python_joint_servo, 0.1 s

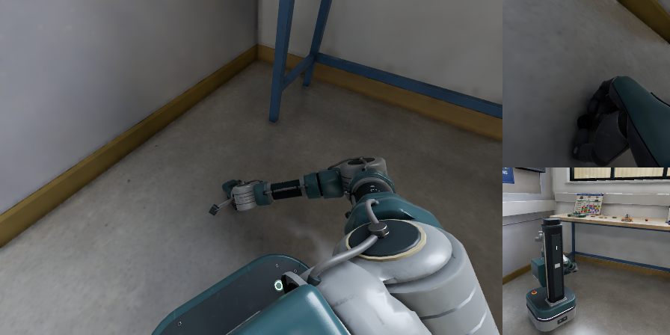R joints 35 48 -79 100 7 -53 79, 476 -153 -5, 1 0 -100, 100 -2 1, 16, tips 17 24 106, 17 67 107, 6 44 74, -10 40 66, -21 39 60. Torso joints 23. Base. Head -30 54. Camera 114 -38 735, 51 -29 -81, -50 -87 0
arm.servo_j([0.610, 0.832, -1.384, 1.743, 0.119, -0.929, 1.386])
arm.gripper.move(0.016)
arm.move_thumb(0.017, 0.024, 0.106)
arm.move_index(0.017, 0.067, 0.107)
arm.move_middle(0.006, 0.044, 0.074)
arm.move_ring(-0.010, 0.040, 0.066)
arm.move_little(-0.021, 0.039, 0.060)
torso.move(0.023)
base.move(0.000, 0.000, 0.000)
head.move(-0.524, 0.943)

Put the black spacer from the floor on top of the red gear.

arm.servo_j([0.604, 0.825, -1.388, 1.728, 0.109, -0.922, 1.389])
arm.gripper.move(0.014)
arm.move_index(0.017, 0.062, 0.108)
head.move(-0.523, 0.943)
